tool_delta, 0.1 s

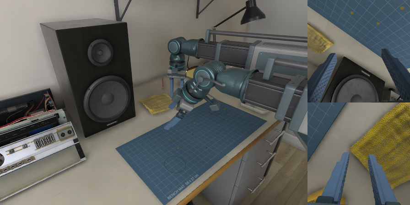R 98 415 785, 1 100 -1, -95 1 32, 33. L 47 371 547, -39 82 43, -23 36 -90, 80. Camera 471, -1 50 87, 100 3 0

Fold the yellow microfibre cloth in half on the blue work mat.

R500501504 L501502503
